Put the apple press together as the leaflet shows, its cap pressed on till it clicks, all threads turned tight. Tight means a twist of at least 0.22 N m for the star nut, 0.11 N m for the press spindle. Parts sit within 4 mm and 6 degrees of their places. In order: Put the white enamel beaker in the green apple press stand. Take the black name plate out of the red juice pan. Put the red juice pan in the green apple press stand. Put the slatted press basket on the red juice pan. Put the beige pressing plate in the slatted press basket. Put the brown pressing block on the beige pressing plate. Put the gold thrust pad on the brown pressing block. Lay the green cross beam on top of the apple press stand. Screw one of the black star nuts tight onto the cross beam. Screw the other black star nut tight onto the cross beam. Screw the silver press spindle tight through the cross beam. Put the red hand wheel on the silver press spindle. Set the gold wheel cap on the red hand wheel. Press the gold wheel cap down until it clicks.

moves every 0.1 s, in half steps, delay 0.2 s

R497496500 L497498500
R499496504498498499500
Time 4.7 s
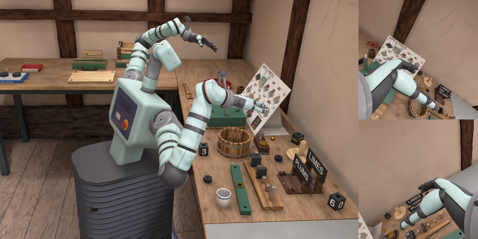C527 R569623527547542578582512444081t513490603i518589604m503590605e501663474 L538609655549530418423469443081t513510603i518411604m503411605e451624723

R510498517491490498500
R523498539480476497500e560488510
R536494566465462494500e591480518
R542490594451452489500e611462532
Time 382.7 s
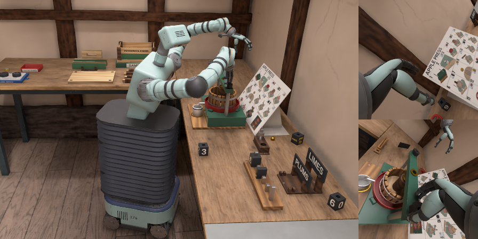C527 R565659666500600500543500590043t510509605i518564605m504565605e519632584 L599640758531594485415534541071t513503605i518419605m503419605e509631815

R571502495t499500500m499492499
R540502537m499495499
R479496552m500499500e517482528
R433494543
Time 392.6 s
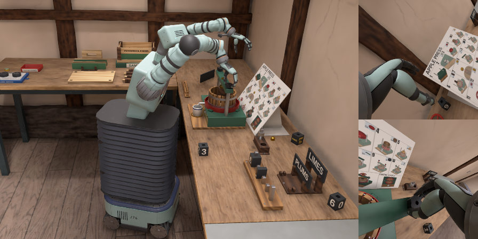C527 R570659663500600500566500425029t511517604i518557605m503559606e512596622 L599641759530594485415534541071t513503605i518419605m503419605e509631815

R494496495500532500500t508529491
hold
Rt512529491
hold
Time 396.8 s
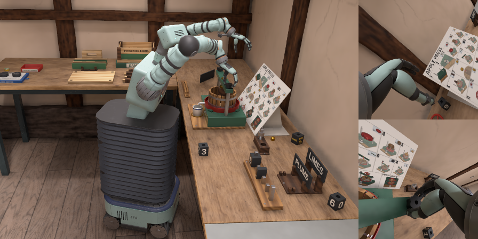C527 R570659663500600500571500430033t513514605i518560605m503560606e511596620 L599641759531594485415534541071t513503605i518419605m503419605e509631815

R497496498500538500500t502517496i499489498m500494498
R498498499500538500500t503522494i499486496m500492497
R498498499500538500500t504523494i499486496m500492497
R497496498500536500500t506525492i499485495m500490496
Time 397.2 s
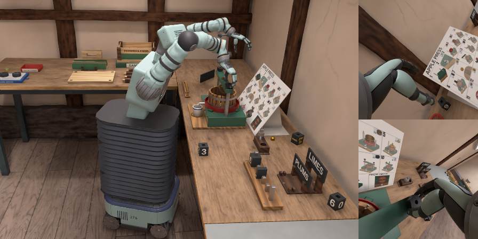C527 R569659663500600500548500412030t511517605i518558605m503559605e511594630 L599641759531594485415534541071t513503605i518419605m503419605e509631815

R495496496500522500500t508527491i499484495m500489496
Rt510528491i499483495m500488496
hold
Rt511528491
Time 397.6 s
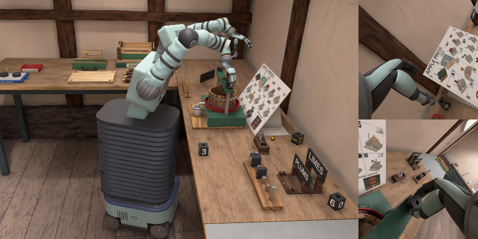C527 R570659663499600500529500404028t508518604i518557605m503560605e511594636 L599641759530594485415534541071t513503605i518419605m503419605e509631815

R494496498t508522494i498488496m500491497
Rt502508499i499496499m500497499
Rt499500500i500501500m500501500
R494494498t500499500i500501500m500501500
Rt500498500i500502500m500502500
R497494498t500498500i500502500m500502500
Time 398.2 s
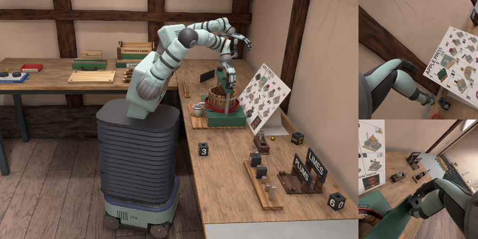C527 R570659663500600500529500404030t507516604i519558605m503561605e511594636 L599641758530594485415534541071t513503605i518419605m503419605e509631815

Rt501495500i499505500m500505500
Rt503492500i499511500m500509500
Rt504494500i499509500m500507500
hold
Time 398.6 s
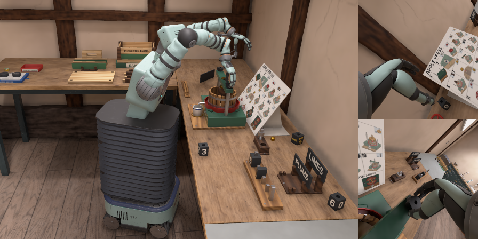C527 R569658663500600500529500404036t508514604i519561605m503563605e510593636 L599641758531594485415534541071t513503605i518419605m503419605e509631815

Rt502500500i499501500m501500500
R497480498t501497500i499503500m500503500
R497458498m500503500
R507448488501490498500t501498500
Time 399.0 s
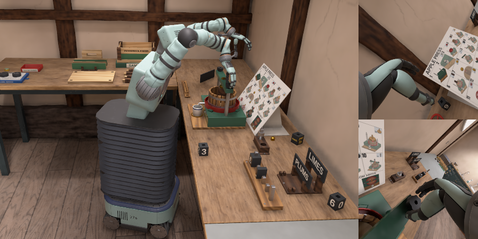C527 R569658663499600500529500404049t512508604i518570605m504570605e510593636 L599641758530594485415534541071t513503605i518419605m503419605e509631815

R522450474501476498500e505504459
R530464463500468500500e516514445
R534480461498466499500e519520442
R534490461498464499500
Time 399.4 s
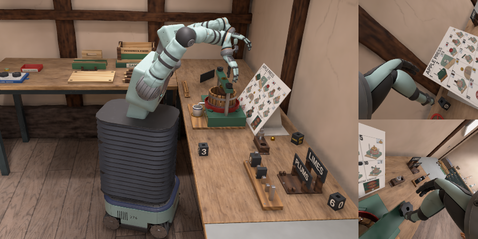C527 R573648660500600501540501408054t513506604i517573605m503573605e509593628 L599641759531594484415534541071t513503605i518419605m503419605e509631815

R534494461500462500500
R534498461501462498500
R533500459501464498500
R534502458500464500500
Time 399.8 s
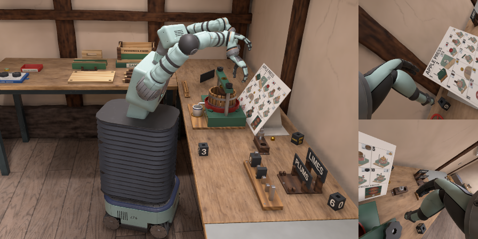C527 R581646651499600500564500423054t513506604i517573605m503573605e513599614 L599641758531594485415534541071t513503605i518419605m503419605e509631815

R535502459500464500500
R534504461501464498500
R534506461501464498500
R534510461500462500500
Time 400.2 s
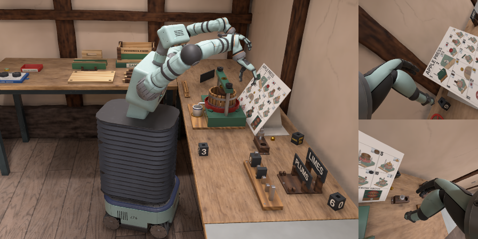C527 R589647643499600500581501441054t513506604i517573605m503573605e515605605 L599641758531594485415534541071t513503605i518419605m503419605e509631815

R533514459500462500500
R533524459501464498500
R534534461501464498500
R534550461500464500500
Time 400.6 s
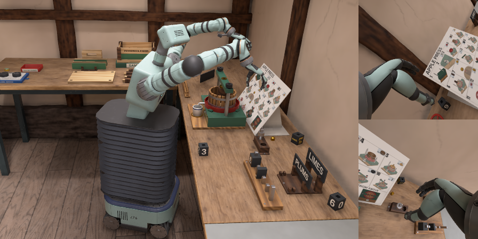C527 R597650635499600500594501467054t513506604i517573605m503573605e517614595 L599641758531594485415534541071t513503605i518419605m503419605e509631815

R533568462498464499500
R527584467500470497500
R519596474501476498500
R513598482500484500500
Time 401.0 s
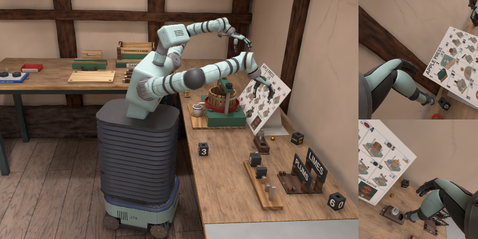C527 R605662626499600500600501494054t513506604i517573605m503573605e519626588 L599641758531594485415534541071t513503605i518419605m503419605e509631815

R508596489500490500500e513548492
R502580494500494500500e511538496
R497556498e507526498
R497528498
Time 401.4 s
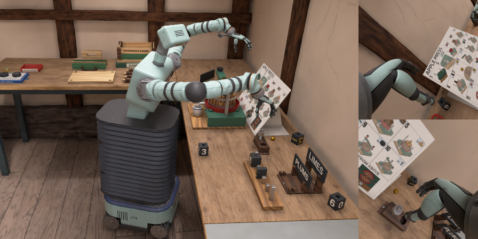C527 R609684622499600500600501507054t513506604i517573605m503573605e521638583 L599641758531594485415534541071t513503605i518419605m503419605e509631815

R497508500501500498500
R497498500
hold
hold
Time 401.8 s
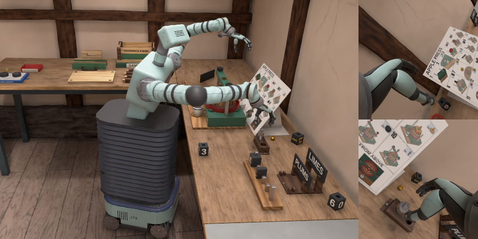C527 R609692622500600500600500509054t513506604i517573605m503573605e521642583 L599640758531594485415534541071t513503605i518419605m503419605e509631815

hold
R497512500
R497530500
R498544499
R498550499
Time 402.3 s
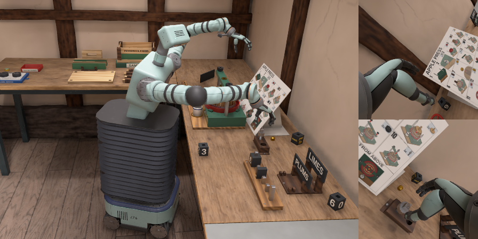C527 R609693622500600500600500509054t513506604i517573605m503573605e522642583 L599641758531594485415534541071t513503605i518419605m503419605e509631815

R496542499
R496528499
R497514498
hold
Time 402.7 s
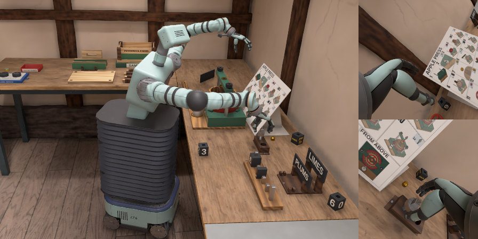C527 R609705622500600500600500509054t513506604i517573605m503573605e523648582 L599641758530594485415534541071t513503605i518419605m503419605e509631815

hold
R497496500t500503500i500498500m500497500
Rt500505500i500495500m500495500
Rt500505500m500495500
Rt500505500i500495500m500495500
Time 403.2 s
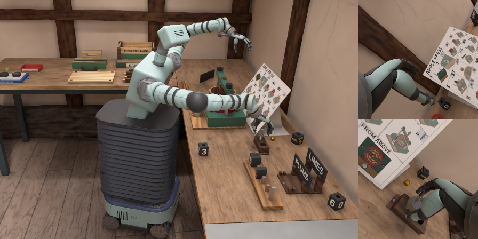C527 R609706622500600500600500509050t513508604i517571605m503570605e523648582 L599641758531594485415534541071t513503605i518419605m503419605e509631815

Rt500504500i500495500m500495500
Rt500504500i500495500m500495500
Rt500504500i500495500m500495500
Rt500504500i500495500m500495500
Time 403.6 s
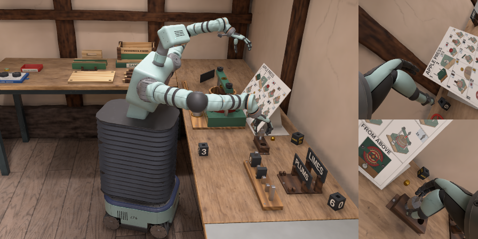C527 R609706622500600500600500509039t513513605i517565605m503564605e523648582 L599641758531594485415534541071t513503605i518419605m503419605e509631815

Rt500504500i500495500m500495500
Rt500504500i500495500m500495500
Rt500504500i500495500m500494500
Rt500499500i500495500m500494500
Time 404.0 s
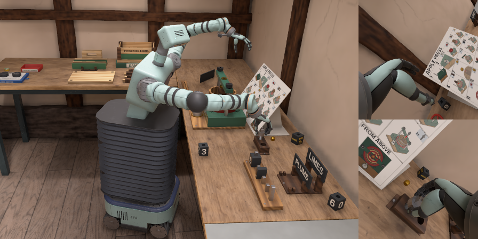C527 R609706622500600500600500509029t513517605i517559605m503558606e523648582 L599641758531594485415534541071t513503605i518419605m503419605e509631815

Rt500502500i500499500m500499500
Rt500511498i500495499m500498499
Rt501520495i500492497m500497497
Rt502523494i500488496m500493497
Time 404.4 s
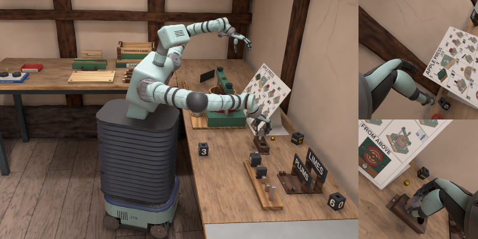C527 R609706622500600500600500509028t513516605i517556606m503556606e523648582 L599641758531594485415534541071t513503605i518419605m503419605e509631815

Rt501518495i500490496m500494497
Rt501513497i499492498m501494498
hold
hold
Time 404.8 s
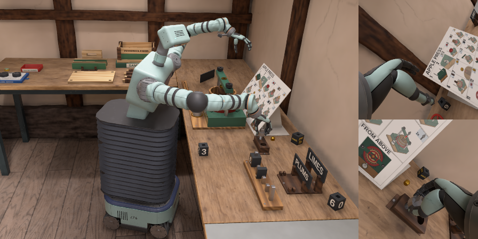C527 R609706622500600500600500509024t513519604i518556605m503557605e523648582 L599641758531594485415534541071t513503605i518419605m503419605e509631815

R498476499
R498454499
R497428500
R496408502t501516496i500490497
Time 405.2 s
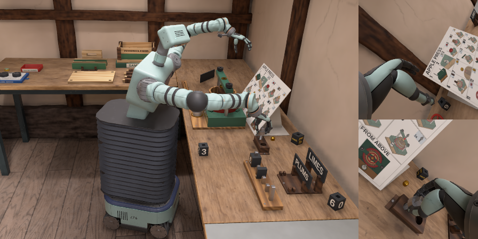C527 R609703622500600500600500509025t513519604i517556605m504557605e523647582 L599641758530594485415534541071t513503605i518419605m503419605e509631815

R495396504t501518495i500489496m500493497
R495394504500498500500t501520494i500487496m500492497e498458513
R492394507500496500500i499488496e498456516
R489396512500494500500e501460518
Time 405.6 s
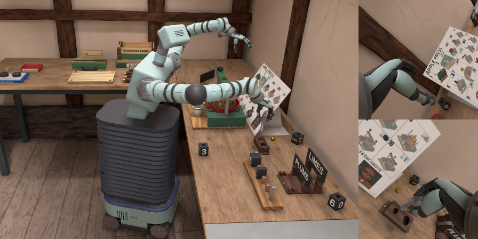C527 R609680622500600500600500509024t513519604i518555605m503557605e521637583 L599640758531594485415534541071t513503605i518419605m503419605e509631815

R487398518500492500500e502464521
R484400525500490500500e502464524
R479404532500488500500e504466525
R475406541500484500500e503466527
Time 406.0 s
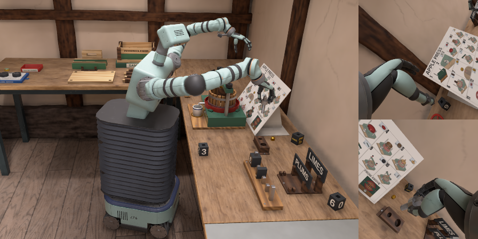C527 R607659626500600500599500515024t513519604i517556605m503557605e520628587 L599641758530594485415534541071t513503605i518419605m503419605e509631815

R466414552500478500500e503470527
R460426560500476500500e503472527
R456440569500472500500
R453456577500468500500
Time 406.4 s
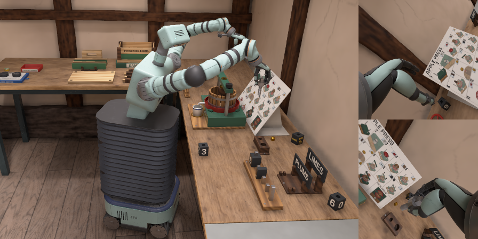C527 R601642636500600500596500528024t513519604i517556605m503557605e519622591 L599641758530594485415534541071t513503605i518419605m503419605e509631815

R450472580500466500500
R448484583500466500500
R445492584502464501500
R447496585502464501500
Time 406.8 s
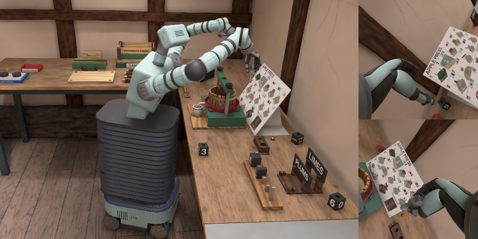C527 R591634653500600499586500550024t513519604i517556605m503557605e520618595 L599641758530594485415534541071t513503605i518419605m503419605e509631815

R448498583500466500500
R447500585500466500500
R447502585502464501500
R446508582502464501500
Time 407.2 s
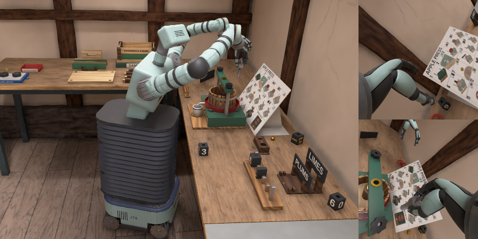C527 R578634675500600499567500574024t513520604i517556605m503557605e523617602 L599641758530594485415534541071t513503605i518419605m503419605e509631815

R450518577502466501500e521508533
R456526569502470501500
R468532546500480500500
R484532521501492498500
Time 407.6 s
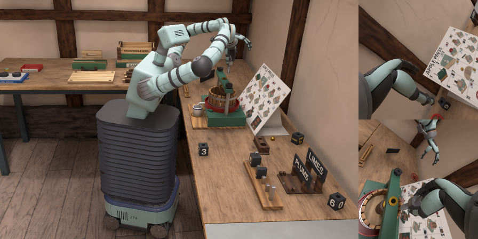C527 R568639693500600499546501589024t513520604i517556605m503557605e528618610 L599641759531594485415534541071t513503605i518419605m503419605e509631815

R494520505
R497504498502500501500
hold
hold
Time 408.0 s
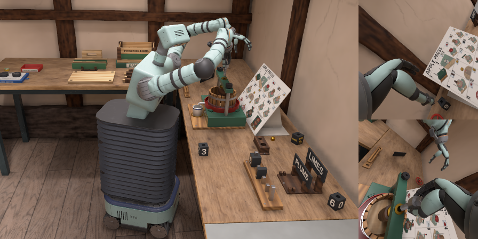C527 R566644696500600500543500590024t513520604i517556605m503557605e529620610 L599641758530594485415534541071t513503605i518419605m503419605e509631815

R496504499
R495514496
R496516495
R497512498
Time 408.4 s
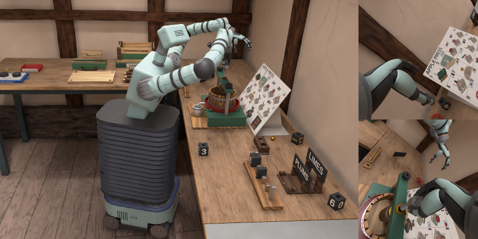C527 R566645696500600500543500591024t513520604i517556605m503557605e530621610 L599641759531594485415534541071t513503605i518419605m503419605e509631815

R496504499
R496498499498500499500
hold
R498496499
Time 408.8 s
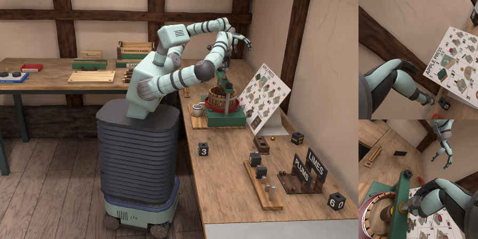C527 R566648696500600500543500590024t513520604i517556605m503557605e530622609 L599641758530594485415534541071t513503605i518419605m503419605e509631815

hold
R497502498
R497506498
R497504498
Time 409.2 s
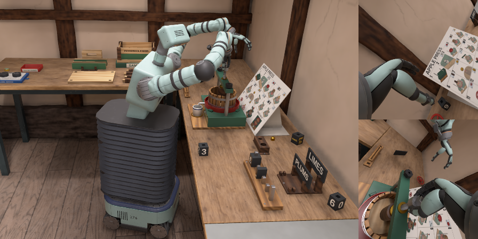C527 R566648696500600499543501590024t513520604i517556605m503557605e530622609 L599641758531594485415534541071t513503605i518419605m503419605e509631815

hold
hold
R489500522t500515496i500491497m500495498
R477502535t500505499i500497499m500498499
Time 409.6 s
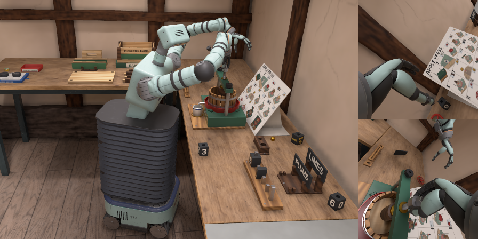C527 R566649696500600499543501590024t513519604i517555605m503556605e530623609 L599641759531594485415534541071t513503605i518419605m503419605e509631815

R468500506t501502500i500504501m500502501
R477500463501500498500t500498500i500508502m500505501
R516500445t500492501i500510502m500508501
R556500455i500508500m500504499
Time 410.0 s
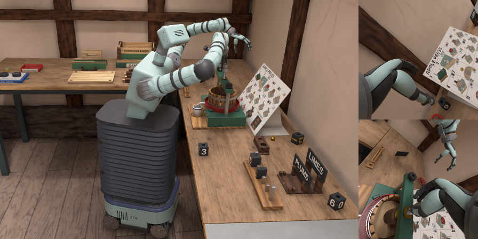C527 R561650696501600500543500590024t513520604i517555605m503560606e529622606 L599641759530594484415534541071t513503605i518419605m503419605e509631815

R563502492t500496500i500505500m499495498
R539502534i498495499
R482500551i500498500m500499500
R433498543
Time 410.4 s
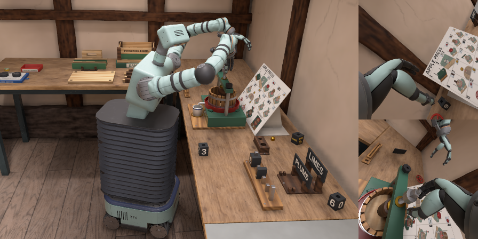C527 R572651695500600500543500591036t513515604i518564605m503563605e532626610 L599641758530594485415534541071t513503605i518419605m503419605e509632815

R428496499t505504500e483486475
R455496459t510511501e477494453
R513500445t503505500i500501500
R562502457t501501500
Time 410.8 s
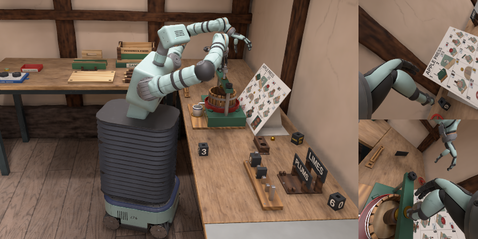C527 R560651696501600500543500590036t512514604i518563605m503563605e529622606 L598640759531594484415534541071t513503605i518419605m503419605e509631815

R567504497t499500500
R538502536i499494499m500495499
R479498552i499497500m500499500
R433496540i500499500
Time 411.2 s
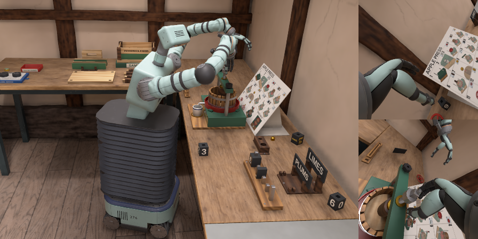C527 R572652695500600500543500591036t513515604i518564605m503563605e532626610 L600641758530594485415534541071t513503605i518419605m503419605e509632815

R428496499
R454496461t511511500
R515500446t504505500
R562502457t501501500
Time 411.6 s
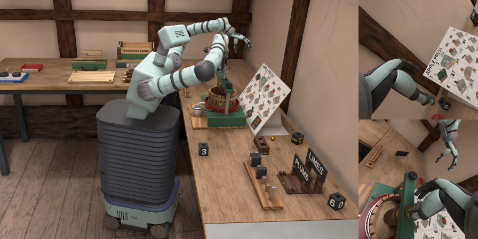C527 R561652697501600500543500590037t511513604i518563605m503563605e530623609 L599640758531594485415534541071t513503605i518419605m503419605e509631815

R565504496
R538502536t499499500m500495499
R482498551m500499500
R435496541e494476515
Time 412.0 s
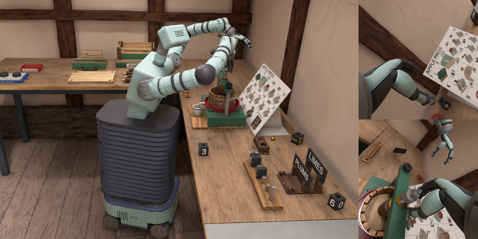C527 R572653695500600500543500591035t513516604i518564605m504563605e533626610 L600641758530594485415534541071t513503605i518419605m503419605e509632815

R428498499e482482477
R455498459t511512501
R513498445t504505500
R559502457t501502500
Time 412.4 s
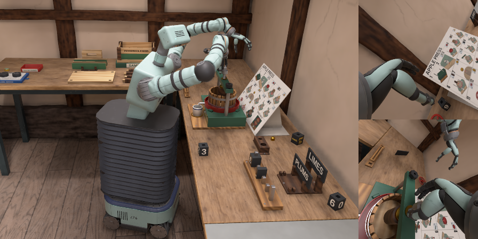C527 R560653696501600500543500590037t512514604i518563605m504563605e529623606 L598640759531594484416534541071t513503605i518419605m503419605e509631815

R564504498t499500500m499492499
R538502536
R482498551m500499500
R435496541
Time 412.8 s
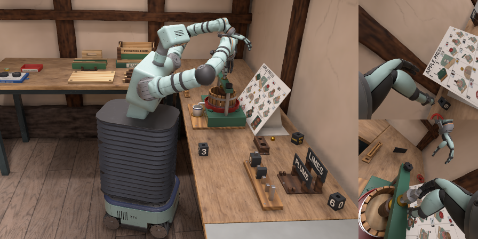C527 R571654694500600500542500591035t513516604i518564605m504564605e531627606 L599641758530594485415534541071t513503605i518419605m503419605e509632815

R428498499
R453496460t511511501
R513500445t504505500
R561502458t501501500
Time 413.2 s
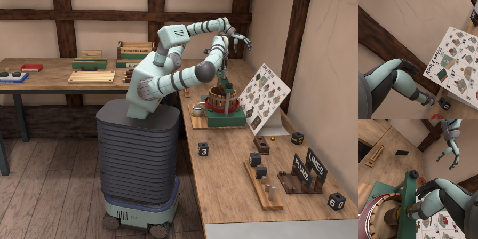C527 R561654697501600500543500590038t511513605i518563605m504563605e531624609 L599640758531594485415534541071t513503605i518419605m503419605e509631815

R567504497t499500500m499492499
R538502536m499495499
R480498550e509484542
R433496540m500500499e493476512
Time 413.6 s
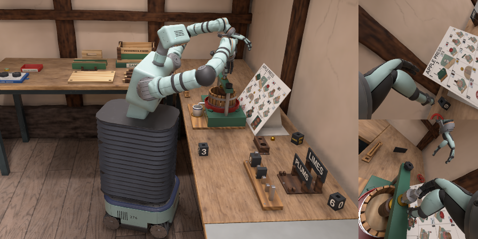C527 R571655694500600500542500591036t513516605i518564605m504564606e532628606 L599641758530594485415534541071t513503605i518419605m503419605e509632815

R428498499t506503500m500501500e483486475
R455496459t511511500
R513500445t504505499
R562502457t501501500
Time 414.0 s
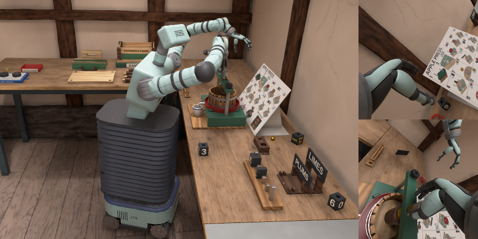C527 R560655696501600500543500590036t512514604i518563605m503563605e529624605 L598640759531594484415534541071t513503605i518419605m503419605e509631815

R567504497m499492499
R538502536
R479498552t499500500
R433498540m501500500
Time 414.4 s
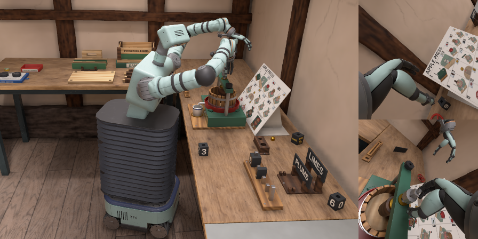C527 R572656695500600500542500591036t513515604i518564605m503563605e533627609 L600641758530594485415534541071t513503605i518419605m503419605e509632815

R428498499m500501500
R455496459t511511501
R513500445t504505500
R561502458t501501500
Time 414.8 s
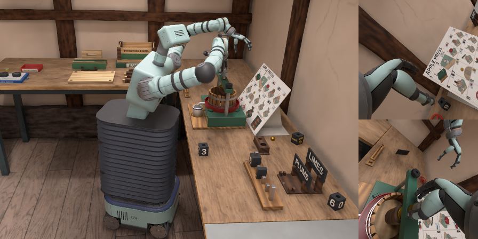C527 R561656697501600500543500590038t511513604i518563605m504563605e531624608 L599640758531594485415534541071t513503605i518419605m503419605e509631815

R567504497m499492499
R538502536
R479498552m500498500e509484542
R437496541
